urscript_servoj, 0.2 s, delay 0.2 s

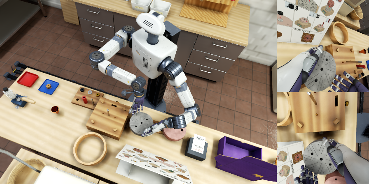R joints 94 -11 -87 97 72 -74 -146, 400 281 1038, 31 84 -44, 1 -47 -88, 29, tips 56 103 75, 27 142 99, 5 154 102, -18 143 99, -40 122 87. L joints -7 43 40 125 93 -97 80, 387 324 1031, 3 -94 -33, -72 -25 65, 29, tips 56 -104 74, 26 -143 97, 4 -153 103, -19 -147 95, -39 -121 87. Torso joints 680. Base. Camera 774 605 2134, -38 -36 -85, -74 67 4
servoj([1.6387, -0.1849, -1.5164, 1.6849, 1.2642, -1.2988, -2.5554]) # right
rq_move(177) # right
set_thumb([0.056, 0.103, 0.075]) # right
set_index([0.027, 0.142, 0.099]) # right
set_middle([0.005, 0.154, 0.102]) # right
set_ring([-0.018, 0.143, 0.099]) # right
set_little([-0.040, 0.122, 0.087]) # right
servoj([-0.1184, 0.7491, 0.6988, 2.1736, 1.6261, -1.6992, 1.3891]) # left
rq_move(178) # left
set_thumb([0.056, -0.104, 0.074]) # left
set_index([0.026, -0.143, 0.097]) # left
set_middle([0.004, -0.153, 0.103]) # left
set_ring([-0.019, -0.147, 0.095]) # left
set_little([-0.039, -0.121, 0.087]) # left
set_torso([0.680])
set_base([0.000, 0.000, 0.0000])

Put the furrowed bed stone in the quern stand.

servoj([1.7310, -0.1868, -1.5227, 1.6885, 1.2740, -1.2341, -2.4578]) # right
rq_move(216) # right
set_thumb([0.056, 0.104, 0.075]) # right
set_index([0.025, 0.132, 0.107]) # right
set_middle([0.003, 0.132, 0.120]) # right
set_ring([-0.011, 0.134, 0.108]) # right
set_little([-0.040, 0.124, 0.083]) # right
servoj([-0.0652, 0.8296, 0.6445, 2.1394, 1.7665, -1.6848, 1.4133]) # left
rq_move(217) # left
set_thumb([0.056, -0.103, 0.075]) # left
set_middle([0.004, -0.139, 0.115]) # left
set_ring([-0.014, -0.119, 0.117]) # left
set_little([-0.037, -0.120, 0.088]) # left
set_base([0.000, 0.000, -0.0001])
